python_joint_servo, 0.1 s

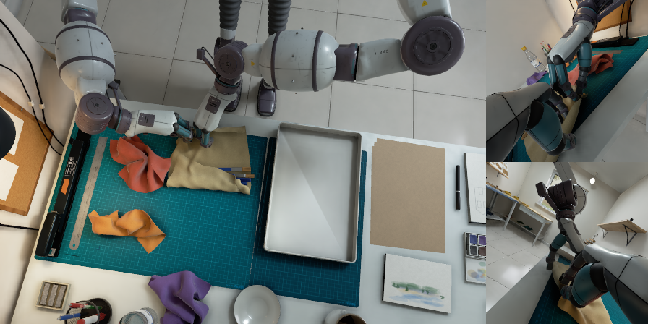R joints 33 37 -28 91 100 -73 -77, 565 -144 48, -5 41 -91, 0 91 41, 0, tips 22 51 151, 30 70 154, 6 69 153. L joints 79 29 -108 114 13 -69 90, 532 -69 27, 4 -2 -100, -95 31 -5, 33, tips 21 -31 153, 30 -85 154, 5 -84 154. Torso joints 529. Base. Camera 924 78 1038, -29 -3 -96, -14 99 1
right.servo_j([0.570, 0.646, -0.481, 1.591, 1.740, -1.280, -1.338])
right.gripper.move(0.000)
right.move_thumb(0.022, 0.051, 0.151)
right.move_index(0.030, 0.070, 0.154)
right.move_middle(0.006, 0.069, 0.153)
left.servo_j([1.380, 0.500, -1.882, 1.990, 0.233, -1.201, 1.572])
left.gripper.move(0.033)
left.move_thumb(0.021, -0.031, 0.153)
left.move_index(0.030, -0.085, 0.154)
left.move_middle(0.005, -0.084, 0.154)
torso.move(0.529)
base.move(0.000, 0.000, 0.000)

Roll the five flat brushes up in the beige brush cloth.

right.move_thumb(0.022, 0.057, 0.149)
right.move_index(0.029, 0.064, 0.152)
right.move_middle(0.006, 0.068, 0.152)
left.servo_j([1.379, 0.503, -1.886, 1.996, 0.228, -1.193, 1.563])
left.gripper.move(0.027)
left.move_thumb(0.021, -0.033, 0.153)
left.move_index(0.030, -0.081, 0.154)
left.move_middle(0.005, -0.080, 0.154)
